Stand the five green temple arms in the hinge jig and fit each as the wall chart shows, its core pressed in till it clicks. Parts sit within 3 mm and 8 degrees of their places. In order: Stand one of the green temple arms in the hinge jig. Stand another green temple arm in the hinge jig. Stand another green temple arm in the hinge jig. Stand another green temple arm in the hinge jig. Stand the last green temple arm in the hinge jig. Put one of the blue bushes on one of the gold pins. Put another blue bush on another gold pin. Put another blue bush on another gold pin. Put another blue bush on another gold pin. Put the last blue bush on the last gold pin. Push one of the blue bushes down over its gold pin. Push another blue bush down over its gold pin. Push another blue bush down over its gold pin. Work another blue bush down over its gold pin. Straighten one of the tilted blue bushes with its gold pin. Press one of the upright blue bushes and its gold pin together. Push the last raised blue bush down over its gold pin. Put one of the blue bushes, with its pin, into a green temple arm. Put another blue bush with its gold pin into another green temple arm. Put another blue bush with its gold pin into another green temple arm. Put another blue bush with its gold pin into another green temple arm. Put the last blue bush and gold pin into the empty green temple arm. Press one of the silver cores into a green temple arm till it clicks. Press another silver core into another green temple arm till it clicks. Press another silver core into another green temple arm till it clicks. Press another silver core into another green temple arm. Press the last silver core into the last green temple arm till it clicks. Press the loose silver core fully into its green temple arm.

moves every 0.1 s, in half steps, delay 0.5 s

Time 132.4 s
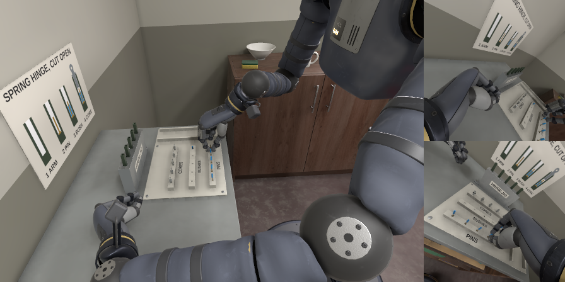C536 R496615404491600500401491495000t515540625i516556625m506544572r490540564l479539558e562594474 L455608349530534589595500468000t514461623i521452625m504451625r488449622l472447610e537567296

Rt501501500i500499500
Rt500499500i500499500
Rt500498500i500501500
Rt500497500i500503500
Rt500496500i499505500
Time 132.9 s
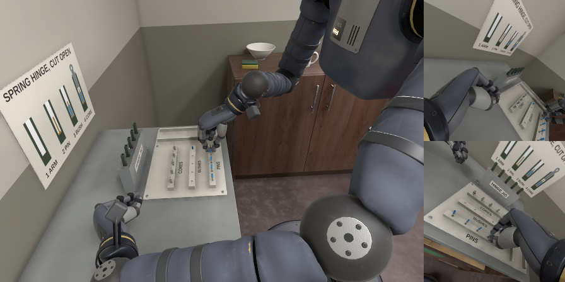C536 R496615404491600500401491495000t515540625i516556625m506544572r490540564l479539558e562594474 L455608349530534589595500468000t514461623i521452625m504451625r488449622l472447610e537567296

Rt500495500i499504500
Ri499501500m500500501r500500501l500500501
hold
Rm500500501r500500501
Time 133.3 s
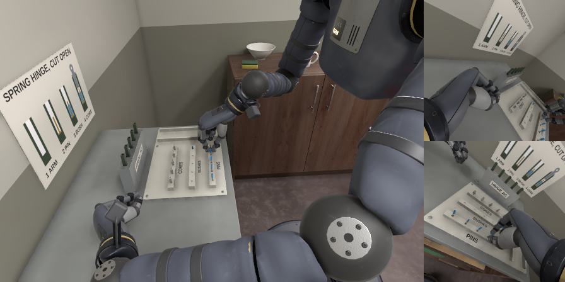C536 R496615404491600500401491495000t515538625i516557625m506544572r490540564l479539558e562594474 L455608349530534589595500468000t514461623i521452625m504451625r488449622l472447610e537567296

Rm500500501r500500501
R500496500
R500492500
R496488502i500501500
